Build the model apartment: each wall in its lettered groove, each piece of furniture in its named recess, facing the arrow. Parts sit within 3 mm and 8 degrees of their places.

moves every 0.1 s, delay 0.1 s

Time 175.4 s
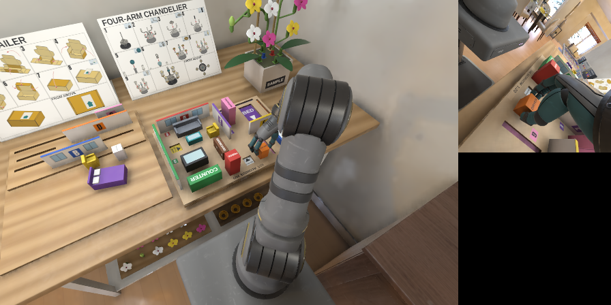C554 R526643357499600499412498453038t512514604i518565606m504564605e529557308

R500486500
R500474500
R500465500
R500462500
R500465500
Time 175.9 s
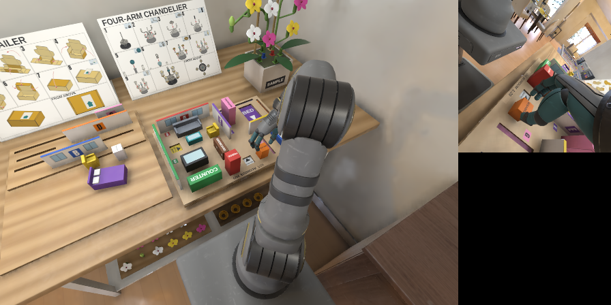C554 R526635357499600499412498453038t512514604i518565606m504564605e528555305

R500473501
R500481501
R500490501
R500496500
hold
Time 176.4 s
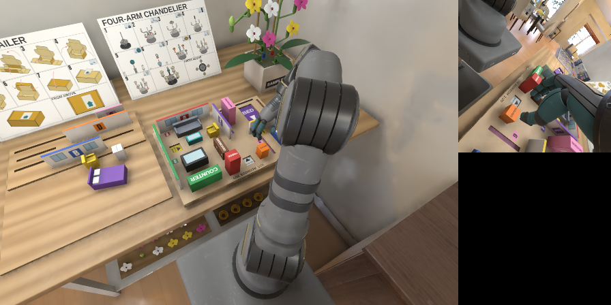C553 R526623357499600499412498453038t512514604i518565606m504564605e527554301

hold
hold
B500501500
B503508500
B507522500
B513537500
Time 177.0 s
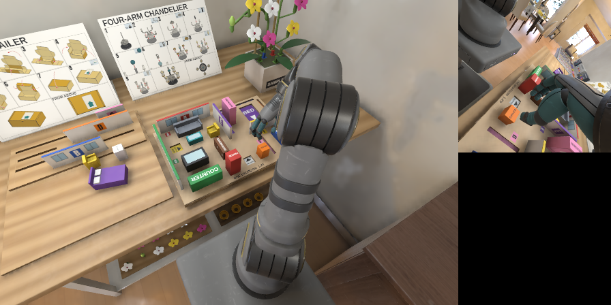C554 R525623356498600498412498453038t512514604i518565606m504564605e526554301

B517549500
B519555500
B518555500
B516548500
B512536500
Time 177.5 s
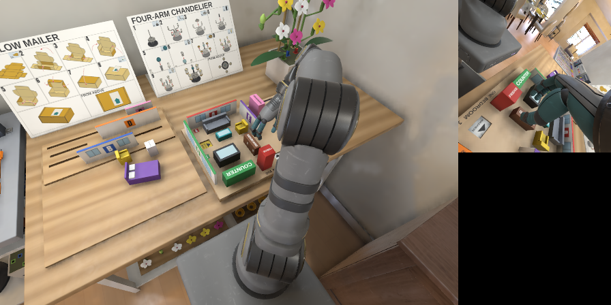C553 R524623359499600499412498453038t512514604i518565606m504564605e527554305

B507521500
hold
hold
hold
hold
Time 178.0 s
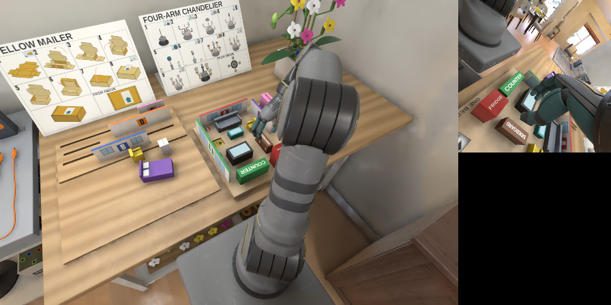C553 R527620357499600499411498454038t512514604i518565606m504564605e527550302

hold
hold
hold
R490501501t501499500i500501500m500501500
R479502502
R462504504
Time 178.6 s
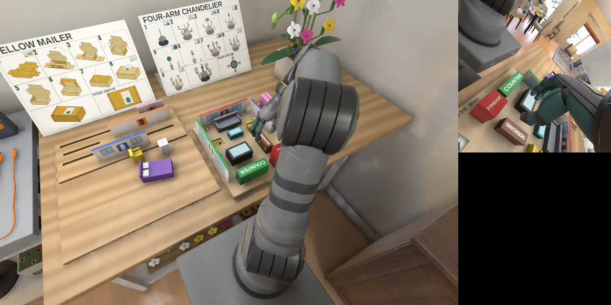C553 R525621357499600498411498454038t513514604i518565606m504565605e527550302

R450506505
R442507505500499500500
R439508505
R439508505501499500500
R438508506
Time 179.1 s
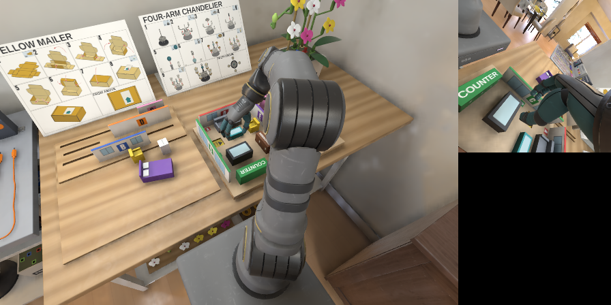C553 R505623359499600498412498453039t513514604i518565606m504565605e523550302

R438507505501499500500
R439507506
R439507505501499500500
R439508506
R439509505
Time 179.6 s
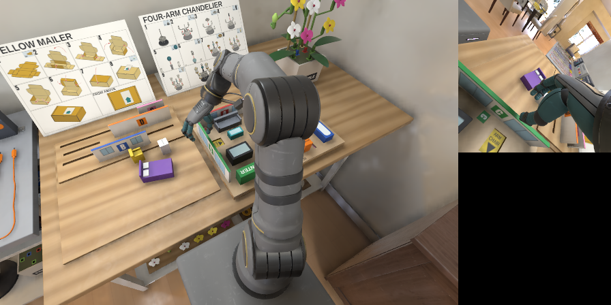C553 R478627362500600499412499452039t513514604i518566606m504565605e517552306

R440510506
R444510505501499500500
R451511505
R464511503
R478511502
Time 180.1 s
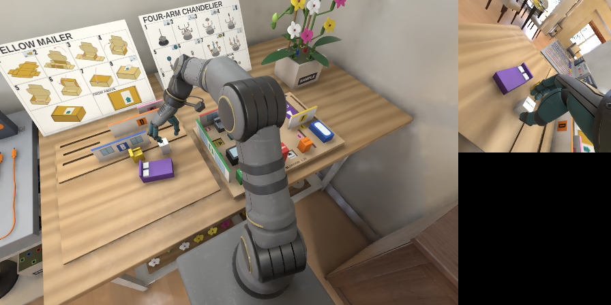C553 R456632365501600500414500450039t513514604i518566606m504565605e513559317

R490507501
R497504501
hold
hold
hold
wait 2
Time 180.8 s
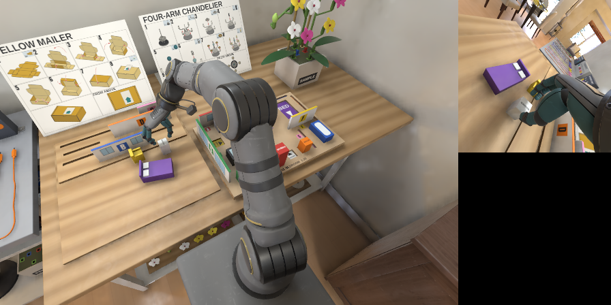C553 R450635365500600500414500450039t513514604i518566606m504565605e511562319

R502499501
hold
hold
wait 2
R500506499
R500512498
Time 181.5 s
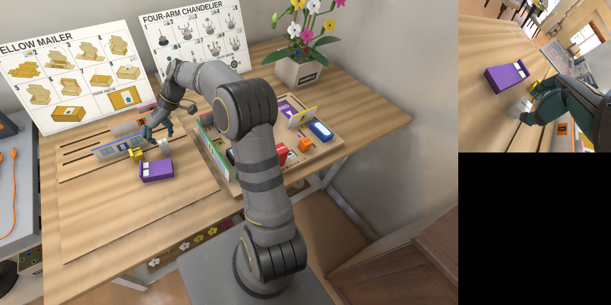C553 R451635366500600500414500450039t513514604i518566606m504565605e511562319

R500518498
R500519500t500503500i500496500m500497500
R500517500t500505500i500494500m500495500
R500513500
Rt500504500i500494500m500495500
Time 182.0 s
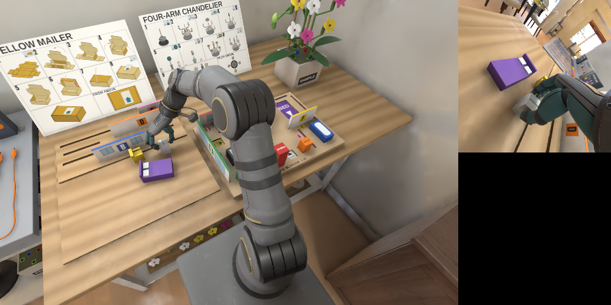C553 R450642365500600500414500450033t513516604i518561606m504562605e510564321

Rt500504500i500494500m500495500
R501500501i500494500m500495500
Rt499500500i500498500m499500500
Rt500506498i500495498m500499499
R501499500t501512498i500493498m500498499
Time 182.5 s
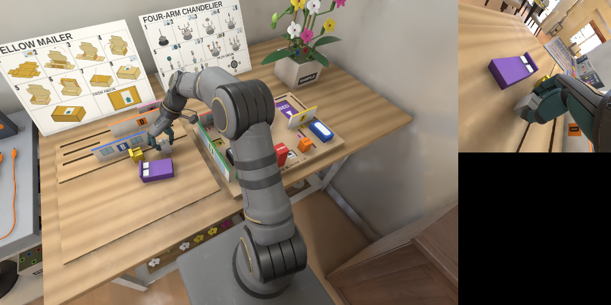C553 R450643365500600500414500450027t513517605i518557606m504558606e510564321

R501490500t501515496i499491497m500496498
R501478500499501501500t501514497
R504462500499503501500t501514497i499490498m500495499
R509451500499506501500i500490497
R518448499499509500500
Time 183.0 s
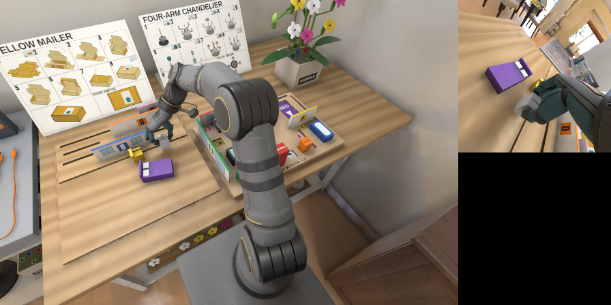C553 R451635365499600500413499452025t513519604i517557606m503558605e511562319

R525451499499513500500
R534459499499516500500
R541466499498519501500
R548475498498521501500
R552482497498522501500
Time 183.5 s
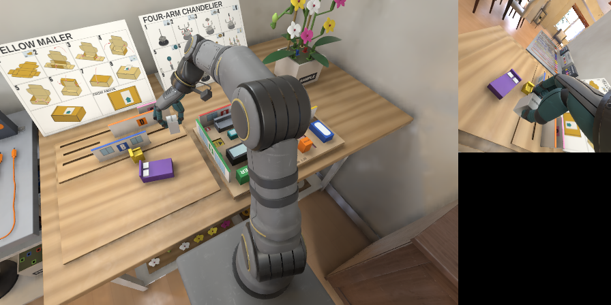C553 R465616365498600498404498473025t513519604i518556605m503557605e518553307

R554489497498522501500
R556494498498522501500
R556498498498522501500
R556499498498522501500
R556500497498521501500
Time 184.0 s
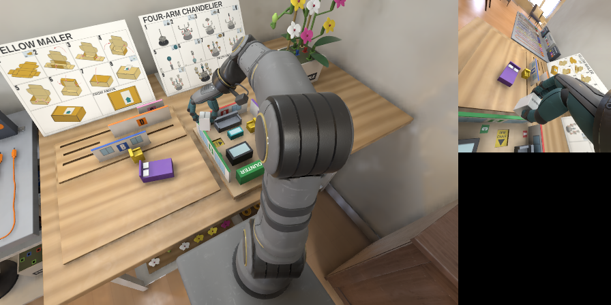C553 R485611362495600497400495509025t513519604i518556605m503557605e519546290

R556500498499521501500
R556500498499522501500
R556499498499522502500
R557500497499522502500
R557500497499522502500
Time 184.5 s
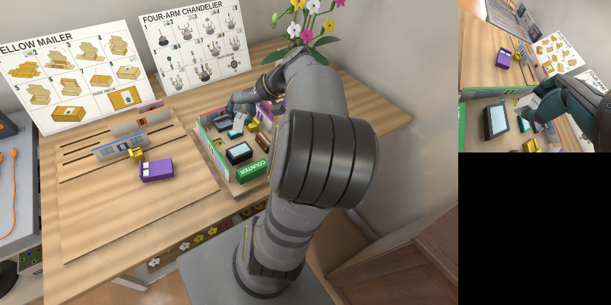C553 R510611360491600498409493541025t513519604i518556605m503557605e521545281

R556500497499522501500
R556500498499522501500
R555501498500522501500
R554503498500521501500
R549510498500520501500
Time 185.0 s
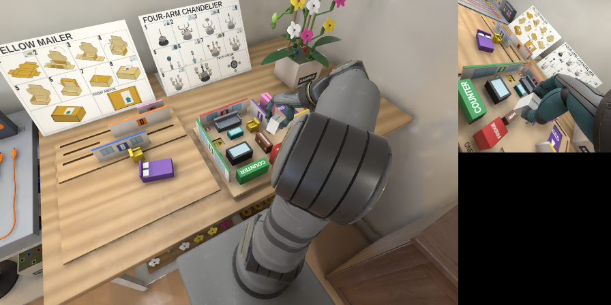C553 R535611359488599501429491570025t513519604i518556605m503557605e522545279

R543521498500519501500
R533536499500517501500
R524547499500514501500
R514550500500510501500
R508547500500507500500
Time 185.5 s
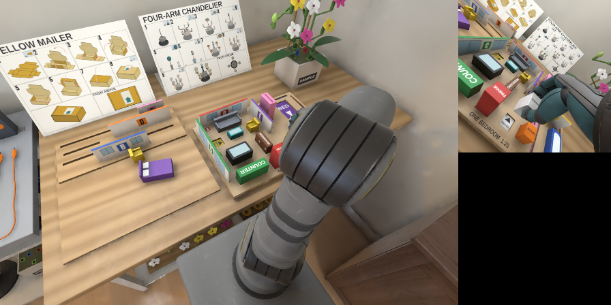C553 R551624358486599504450489586025t513519604i518556605m503557605e526545283

R503537500
R501525500
R500513500
hold
Rt502515497i499491498
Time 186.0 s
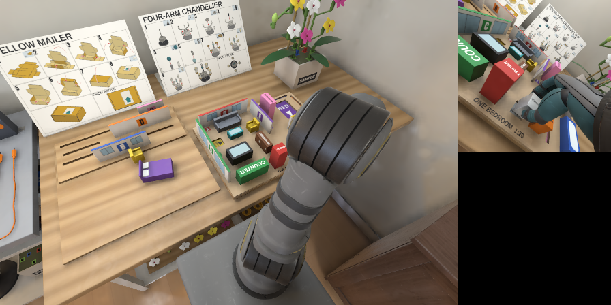C553 R552638358486599505453489588025t513519604i518556605m503557605e529547290

hold
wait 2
R499500501
hold
hold
R498500501
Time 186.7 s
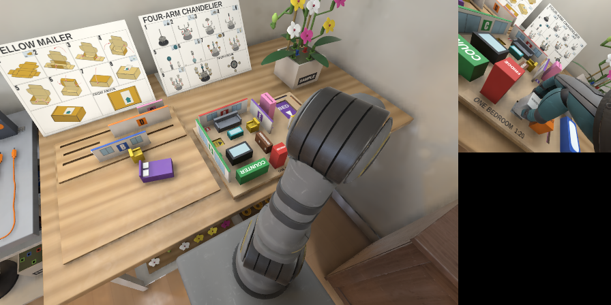C553 R552638358486599505453489588025t513519605i517557606m503557605e529547291

R498501501
R498502500500500499500
R499504500
R500503500
R501502500
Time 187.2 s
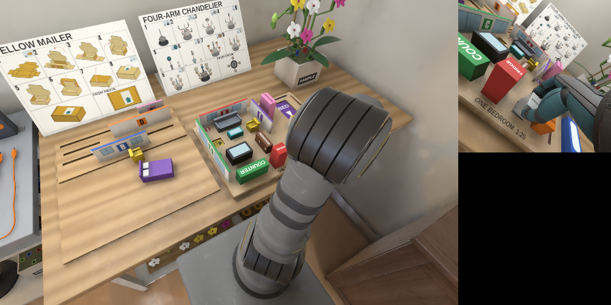C553 R552639358487599505453490588025t513519605i517557606m503557605e529547290

R501502500499500499500
R499503501499500496500
R497505502498500492500
R495505502497500490500
R495504502497500490500t500514496i500490497m500495498
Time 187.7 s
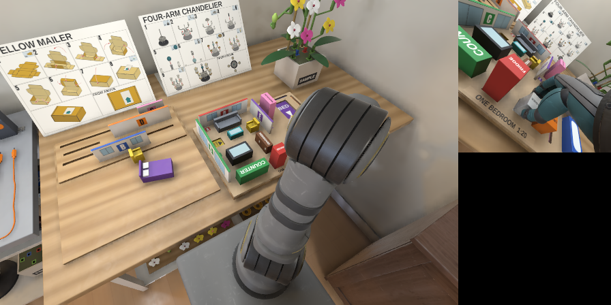C553 R551640358493600503453494588025t513519605i517557606m503557605e528547290

R496502501498500493500
R498501501
hold
hold
hold
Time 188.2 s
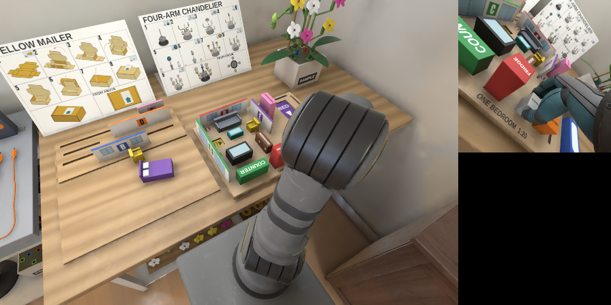C553 R551641358501600501453500588025t513519604i518556605m503557605e527546288

Rt501513497i500492498m501496499
R500499501t500506499i500496499m500498499
Rt500499500i500501500m499500500
Rt500499500m500501500
Rt500499500i500502500m500502500
Rt500498500i500502500m500503500
Rt500496500i500504500m500504500
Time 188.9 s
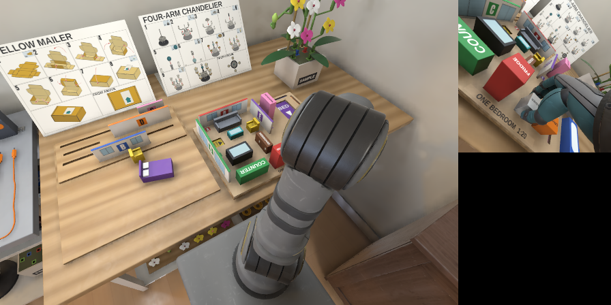C553 R551641358501600501453500588029t513517604i518558606m503559605e527546288

Ri500506500m500505500
Rt500498500
Rt500501500
R500492500t500501500
R499482500
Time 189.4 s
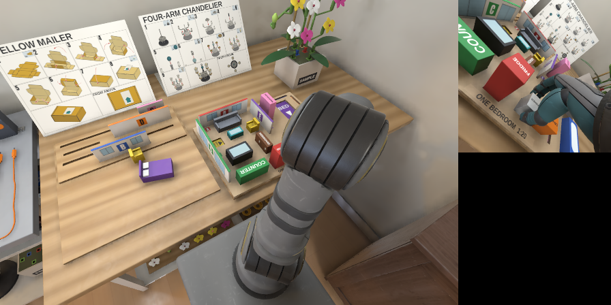C553 R551641358501600501453500588038t513514604i518564606m503564605e527546288

R496466502
R491453504t500502500i500498500m500498500
R482451507t500505500i500495500m500495500
R473457510t500505500i500495500
R461472515t500505500i500494500m500495500
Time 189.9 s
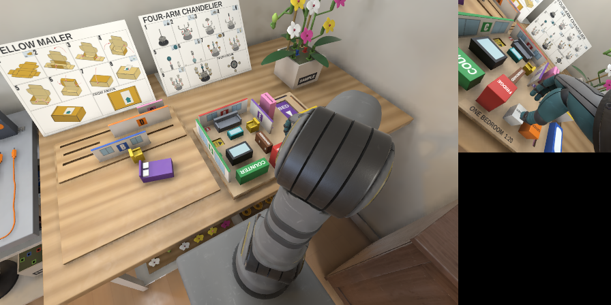C553 R548626359501600501453500588034t513516604i518563606m503562605e523545279

R452485520t500504500i500494500m500495500
R444495522t500504500i500495500m500495500
R441499524t500502500i500499500m500499500
R440500524t500504499i500496499m500499499
R440500524500500501500t500501500i500499500m500499500
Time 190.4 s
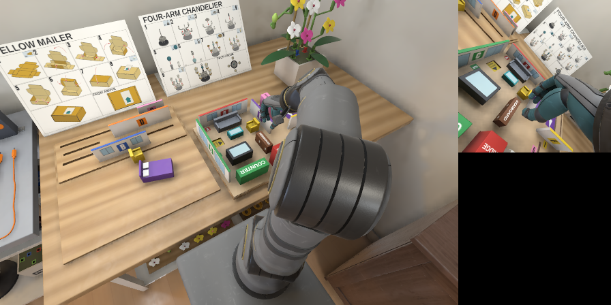C553 R527619367501600501453500588021t513522605i518555606m503555605e521545275

R440500524t500501500i500498500
R440500523t500506499i500496499m500498500
R440500524t500501500i500501500m500499500
R440500524
R440500524
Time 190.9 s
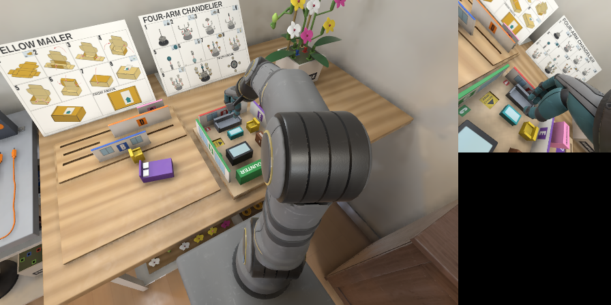C553 R500619378501600500453500588014t513526604i518552605m503554605e519545283

R440500524i500501500
R440499523500501500500
R440500523
R440500523
R440500524
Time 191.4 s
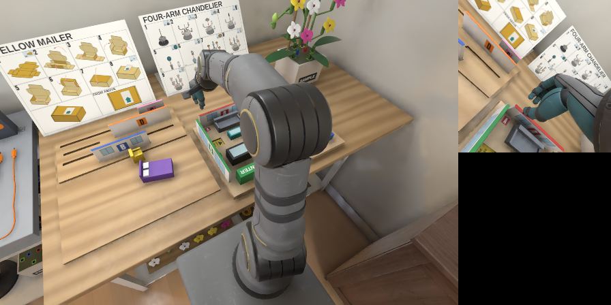C553 R473619388501600500453501588017t513525604i518554605m503554605e514548297

R440500524
R441502524
R441505523
R442508523
R447513521
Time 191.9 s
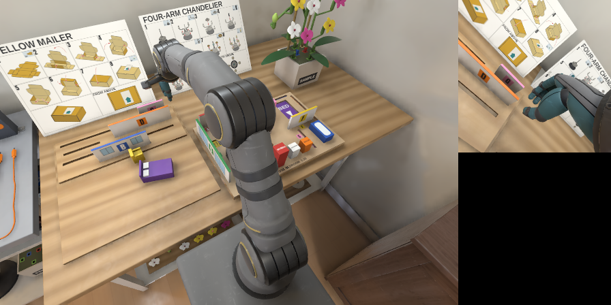C553 R451620400501600500452501588017t513525604i518554605m503554605e507559314

R454519518
R469522513
R482521507
R494514504
hold
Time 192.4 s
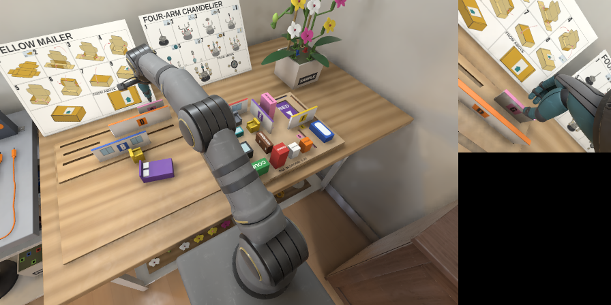C553 R432628407501600500452501588017t513525604i518554605m503554605e494575323

R501501501500500501500
hold
hold
hold
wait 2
R501499499
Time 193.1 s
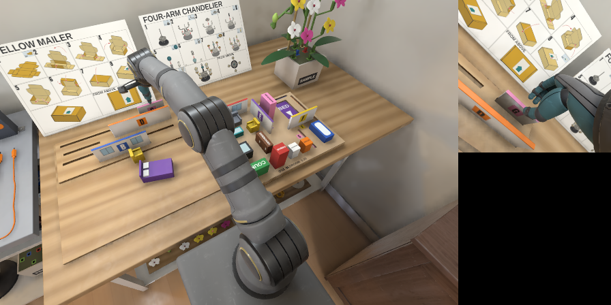C553 R432630407500600500452500588017t513525604i518554605m503554605e494576324

hold
hold
R501500500
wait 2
R501509500
R500517500t500502500i500498500m500497500
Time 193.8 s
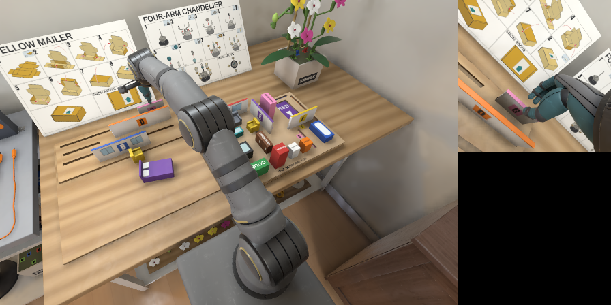C553 R432630407500600500452500588017t513525604i518554605m503554605e494575323

R500521499t500504500i500496500m500495500
R500517500t500504500i500496500m500495500
R501510500t500504500i500495500m500495500
Rt500504500i500495500m500495500
Rt500504500i500495500m500495500
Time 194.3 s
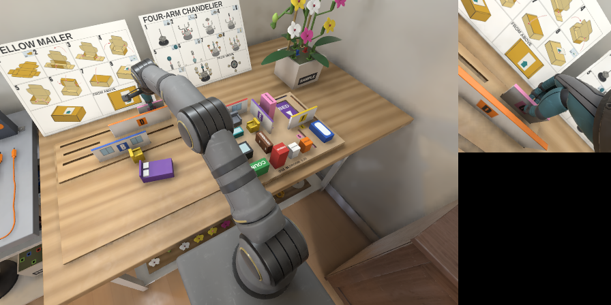C553 R432637407500600500452500588007t513529604i518549605m503548605e494576324

Rt500499500i500495500m500500499
Rt500501500i500498500m500499500
Rt500506498i500498499m500498499
hold
R500499500t500507498m500497499
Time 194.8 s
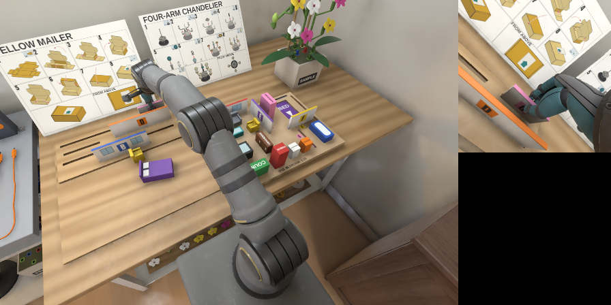C553 R432637407500600500452500588005t513528605i518546606m503547606e494576324

R500493500t500505499i499497499
R501484500
R502468500
R504455500500501500500
R508445498500503500500
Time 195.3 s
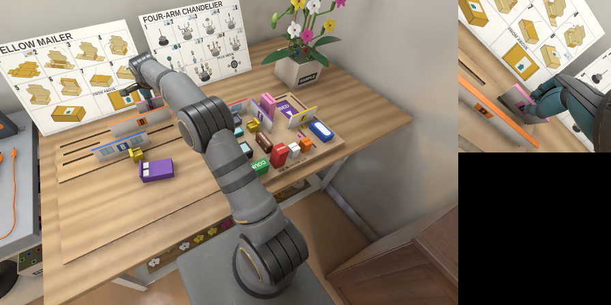C553 R432630407500600500452500588005t513529605i517547606m503546606e494575323

R513441497500506500500
R521443495500509500500
R528449495500511499500
R536458493500514499500
R543466492500515499500
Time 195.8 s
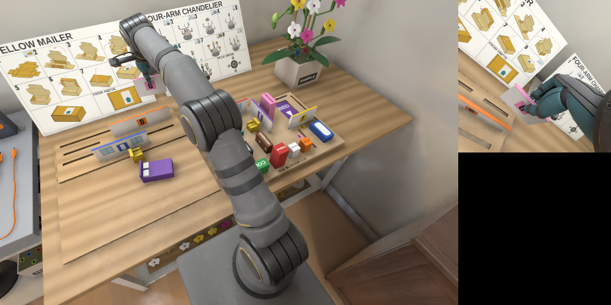C553 R440606405500600500462500593005t513529605i517547606m503546606e497569319

R551475489501517499500
R558482488501518499500
R561490487500519498500
R563495488500519498500
R564498488499520498500
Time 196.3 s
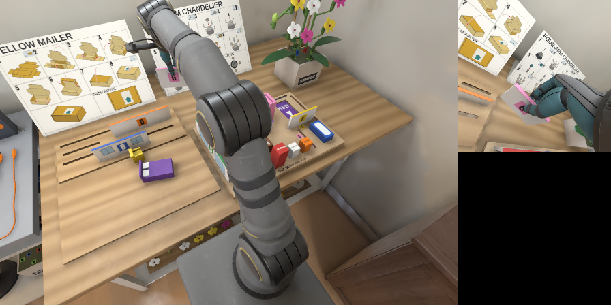C553 R460596399502600501490499599005t513529605i517547606m503546606e501555306

R565499487500520499500
R565499487500520499500
R564500487500519499500
R564500488499519498500
R564500487499519498500
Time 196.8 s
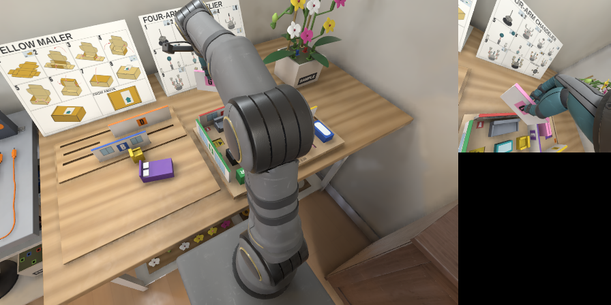C553 R488596393503600500520499598005t513529605i517547606m503546606e510548294

R564499487499519498500
R564499487499520499500
R564499488499520499500
R564500488499520499500
R564500488499519498500
